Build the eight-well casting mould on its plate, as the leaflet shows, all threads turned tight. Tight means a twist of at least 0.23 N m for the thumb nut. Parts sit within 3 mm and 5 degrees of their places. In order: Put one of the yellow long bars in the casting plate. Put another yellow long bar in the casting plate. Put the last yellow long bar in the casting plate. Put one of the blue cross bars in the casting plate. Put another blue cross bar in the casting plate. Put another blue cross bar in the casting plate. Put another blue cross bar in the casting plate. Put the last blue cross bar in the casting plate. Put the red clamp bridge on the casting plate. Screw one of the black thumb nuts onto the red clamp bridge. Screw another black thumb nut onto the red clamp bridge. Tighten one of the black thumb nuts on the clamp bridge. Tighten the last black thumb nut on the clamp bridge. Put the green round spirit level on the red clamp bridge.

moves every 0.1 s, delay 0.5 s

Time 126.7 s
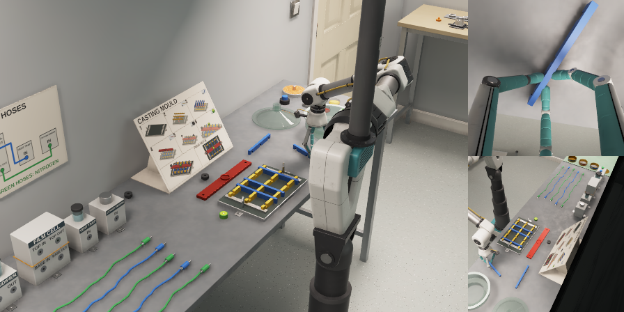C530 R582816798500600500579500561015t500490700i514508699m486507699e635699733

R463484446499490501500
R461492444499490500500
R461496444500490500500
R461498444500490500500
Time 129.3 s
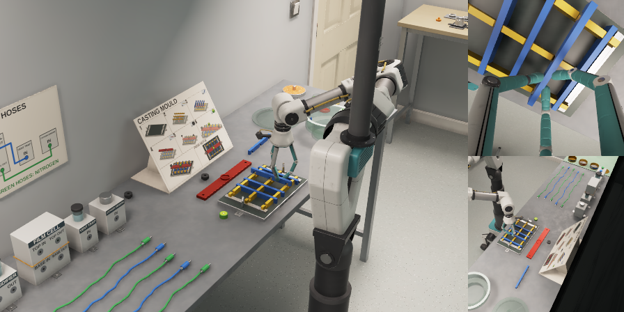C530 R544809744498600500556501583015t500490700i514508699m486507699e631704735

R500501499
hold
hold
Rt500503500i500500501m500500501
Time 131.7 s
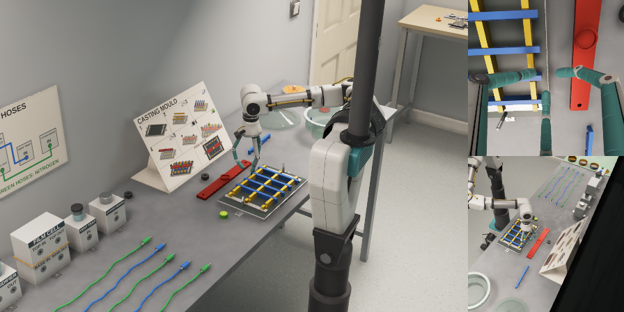C530 R513808763499600499448500586037t500476700i521512699m478513699e602723740

hold
hold
hold
hold
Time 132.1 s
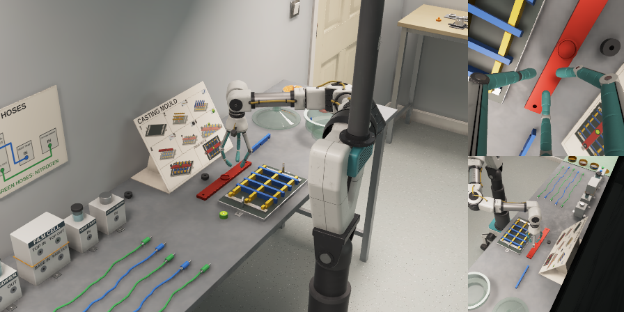C530 R502808770500600499417500556037t500476700i521512699m478513699e589726739

B500498500
B500489500
R501499499 B501477500
B501464500
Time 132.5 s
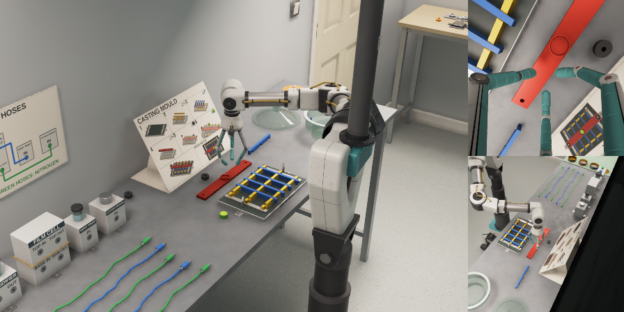C530 R500808771500600500414500552037t500476700i521512699m478513699e586727739

B502454500
B502446500
B502442500
B502441500
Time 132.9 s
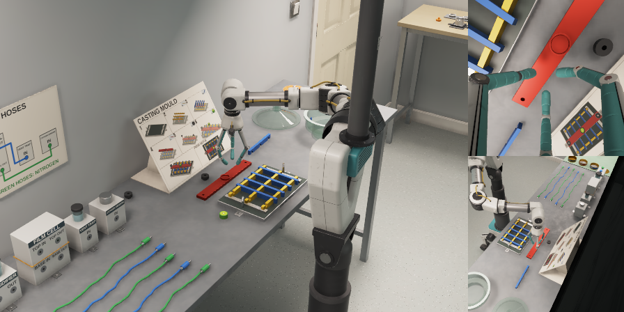C530 R501807773500600501414500552037t500476700i521512699m478513699e588727742

B502444500
B502449500
B502456500
B502466500
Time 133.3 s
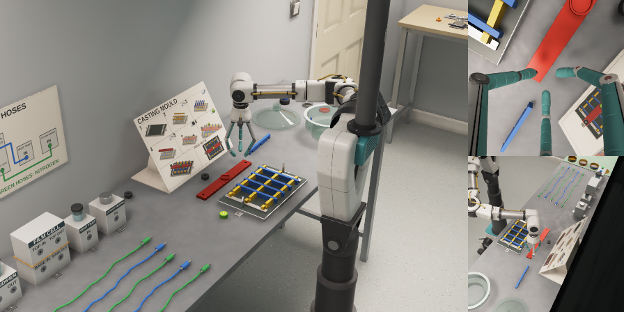C530 R511808794500600500414500552037t500476700i521512699m478513699e598727761

B501478500
B500490500
hold
hold
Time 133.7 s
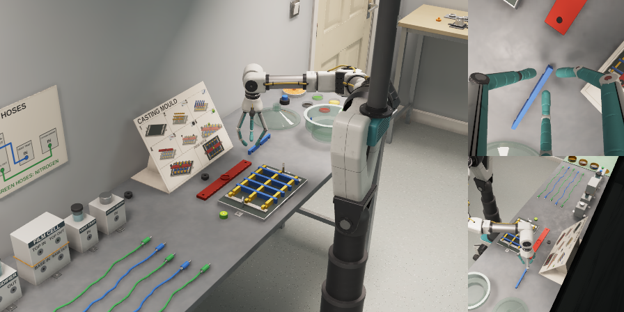C530 R521808814499600499414500552037t500476700i521512699m478513699e607727781

hold
hold
hold
hold
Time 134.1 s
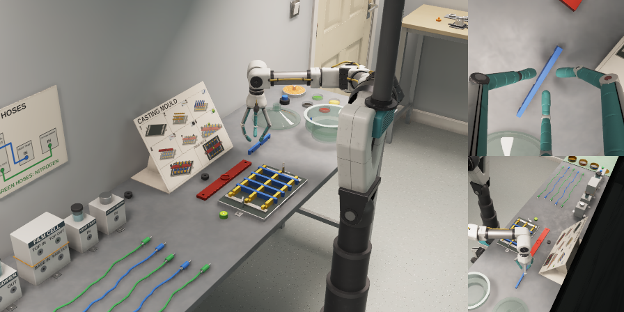C530 R523808819500600500414500552037t500476700i521512699m478513699e609727786

hold
hold
hold
hold
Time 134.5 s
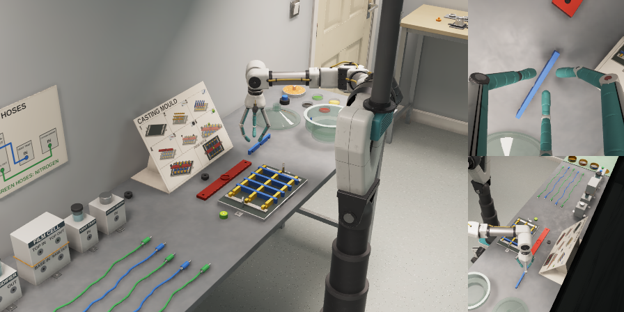C530 R522808818500600500414500552037t500476700i521512699m478513699e609727786

R501509499
R501518499
R502525499
R501523499
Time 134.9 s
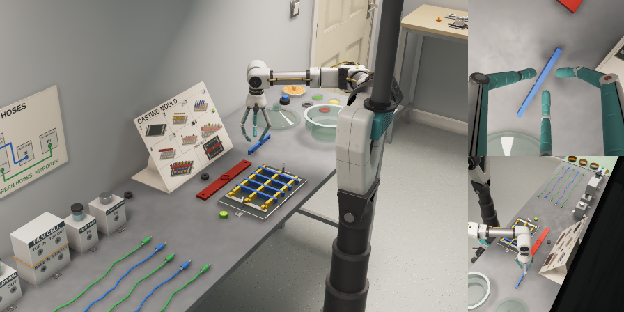C530 R523808819500600500414500552037t500476700i521512699m478513699e609727786

R501515498
hold
hold
hold
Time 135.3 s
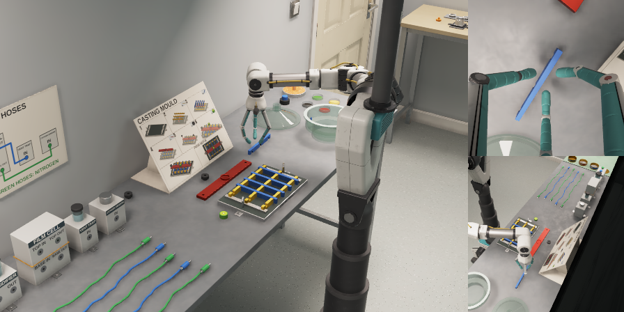C530 R523813819500600500414500552037t500476700i521512699m478513699e609729785

hold
hold
hold
R501498500
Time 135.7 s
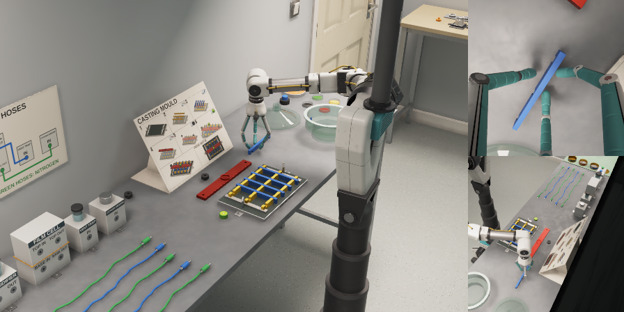C530 R523817819500600500414500552037t500476700i521512699m478513699e608730785

hold
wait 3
Rt500510501i492496500m508495500
hold
Rt500511500
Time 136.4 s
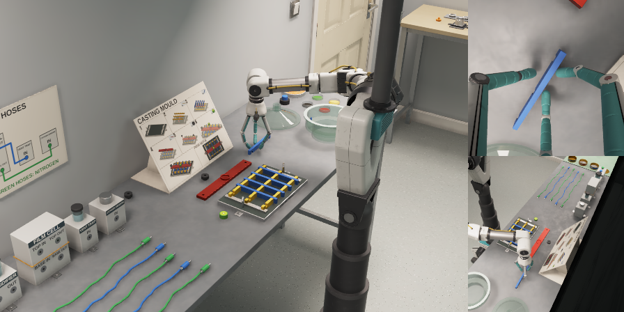C530 R523817819500600500414500552037t500476700i521512699m478513699e609730785

Rt500510499
Rt500508499
Rt500512498i499498501m502498501
Rt500514497i499496501m502496501
Rt500516495i498493500m503494500
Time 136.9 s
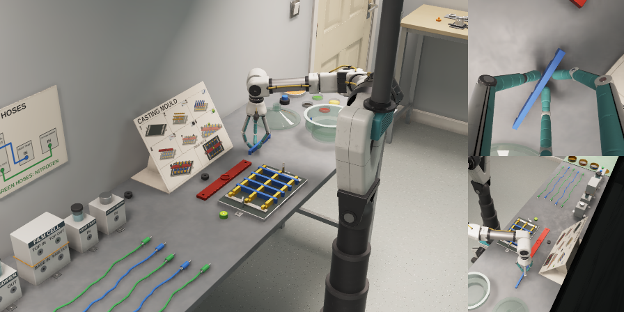C530 R523817819500600500414500552018t500486700i514508699m486508699e609730785

Rt500516494i498489498m503491498
Rt500515493i498486496m504488496
Rt500513494i497483495m503485495
hold
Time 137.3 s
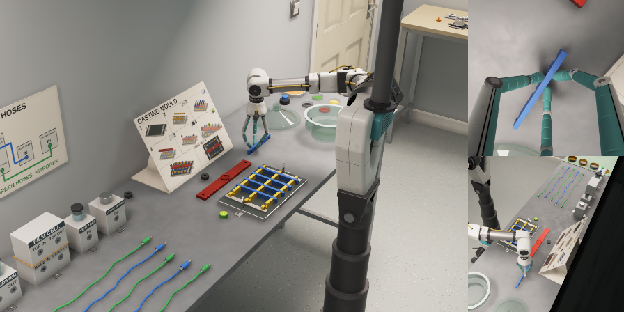C530 R523816819500600500414500552016t500492701i514511701m486511701e609730785

hold
hold
R501487497501500499500
R501475494
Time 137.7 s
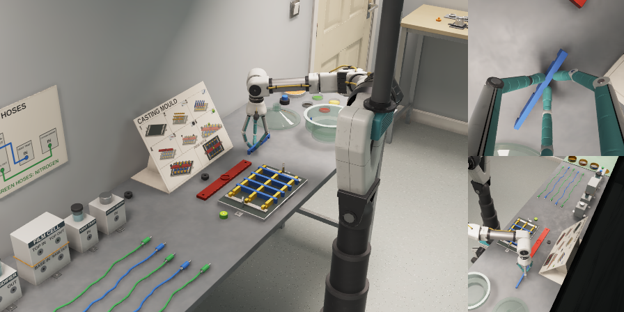C530 R523817819500600500414500552015t500491701i514509700m487509700e609730785

R500461484501498499500
R500455471501494499500
R499459455501486499500
R499468443501479499500
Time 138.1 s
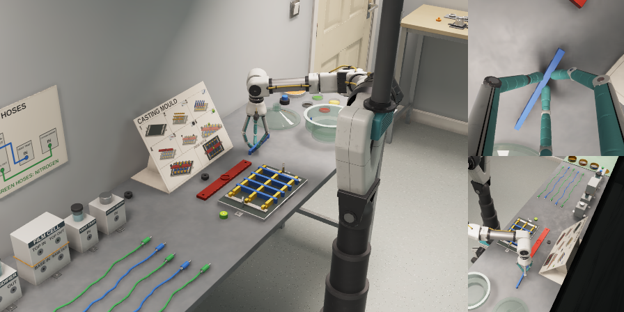C530 R523816819500600500414500552015t500489701i514506699m487507699e609730785

R499481435500474499500
R499489432500471499500e505497501
R499496430500470498500e501500500
R499498429500470498500
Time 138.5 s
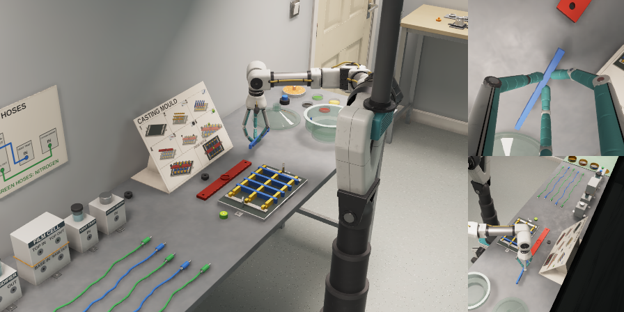C530 R523804812501600501412500547015t500489701i514506699m487507699e612726786

R498499429499470498500
R499499429499470498500
R499499430499469498500
R499498430500469498500
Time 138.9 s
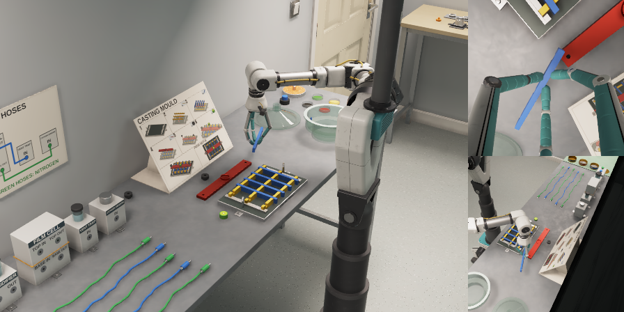C530 R523799791501600503401501517015t500489701i514506699m487507699e614725787

R499499429500469498500
R498498429500470498500
R499499430500470498500e472511493
R498499430499470498500e468511491
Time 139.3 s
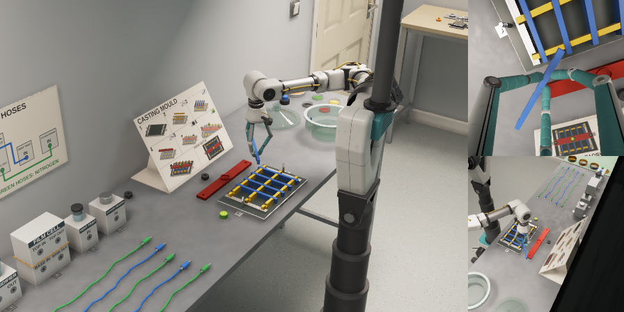C530 R523799768502600503402503483015t500489701i514506699m487507699e610728786

R499501430499470498500e465512488
R499503430499471498500e462515485
R499507435499476498500
R499512443500482499500
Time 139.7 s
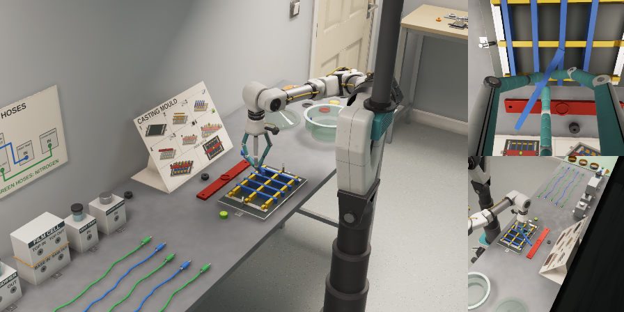C530 R523799745503600505414505450015t500489701i514506699m487507699e601732783

R500516459500490499500
R500518474
R500513488
hold
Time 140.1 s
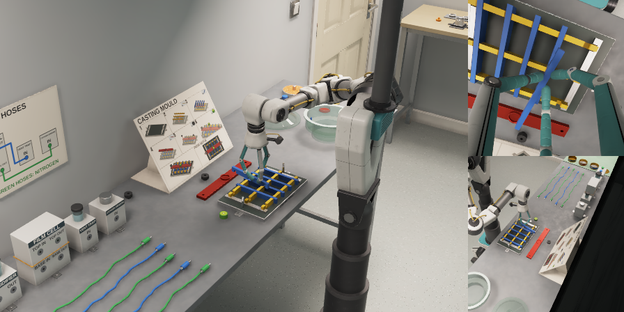C530 R522800723504600505435506424015t500489701i514506699m487507699e588737778

hold
hold
R501499499
hold
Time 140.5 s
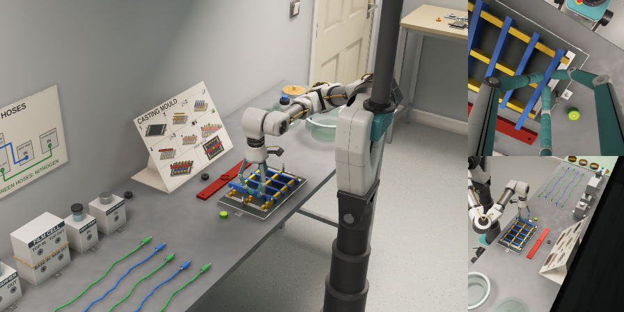C530 R522806712504600505442507419015t500489701i514506699m487507699e582742773

hold
R500502498501500501500
R500506498502501501500
R501509498
R501510499
R501510499
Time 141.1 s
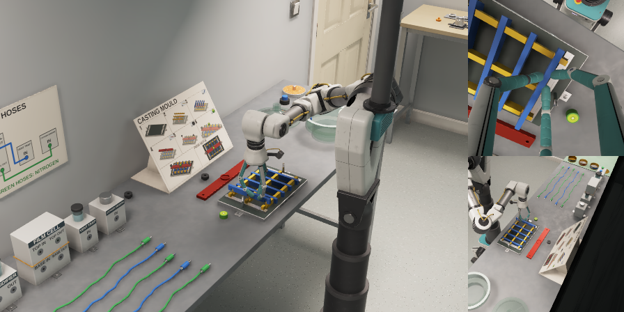C530 R522806712504600505442507419015t500489701i514506699m487507699e582743773

R500510499
R500508499
R500507498
hold
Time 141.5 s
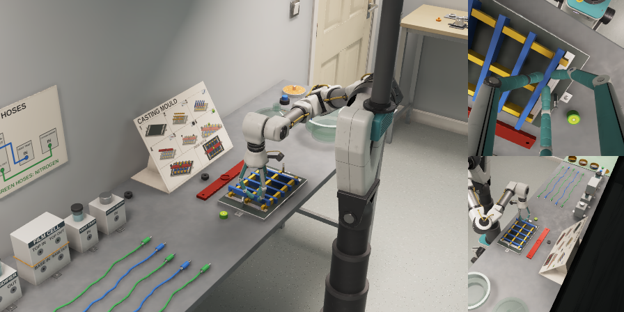C530 R522809712503600507441507420015t500489701i514506699m487507699e582744773

hold
hold
hold
hold
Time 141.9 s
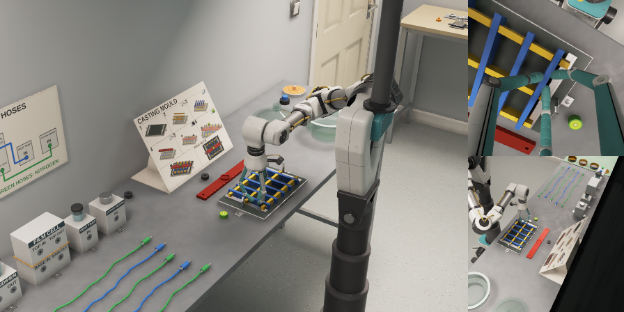C530 R522812712503600507441507420015t500489701i514506699m487507699e583745772

hold
R500500499
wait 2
Rt500503499i499501501m500500501
R501499499499500500500t500501499i500501500m500500501
Rt500499500m499500500
R501497499499500501500i501500500
R501486499499500501500t500499500i502500500m498500499
R499474501499499501500t500498500i503500500m497501500
R493465511499490500500t500494499i506502500m494502500
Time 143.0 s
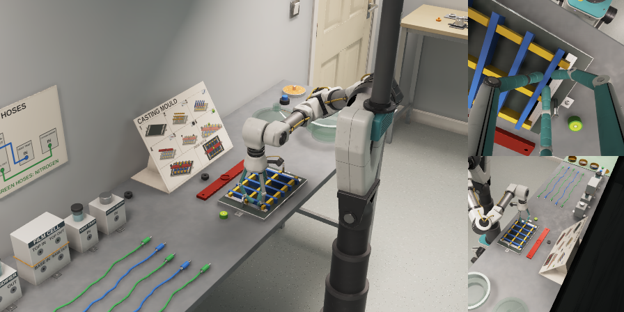C530 R522813712503600506441507420016t500488701i514507699m487509700e583745772

R486465524498479500500t500487499i509506500m490505500
R479473537498466499500t500484499i512508500m487507500
R475484545498457499500t500484499i514509500m485509500
R472493549498451499500t500486499i514509500m486508500
